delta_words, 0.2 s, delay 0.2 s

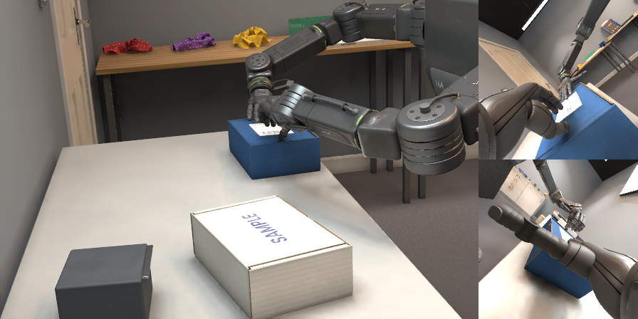R 43 439 1644, -1 93 -37, 0 -37 -93, 81, tips 103 1 27, 22 122 80, 4 130 84, -15 122 82, -32 104 71. L 61 376 1435, -13 81 58, 17 59 -79, 23, tips 12 -24 104, 17 -59 106, 4 -59 106, -10 -59 103, -23 -61 92. Base. Camera 1270, -2 29 96, 100 7 0

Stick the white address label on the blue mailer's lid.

R left 9 down 3 near 6 tipaway 1t499500500i500499501m498492509r500506492l500500500 L left 1 down 3 away 1 tipaway 0 open 7t501507501i500500500m500500500r500500500l500501500 B500500500
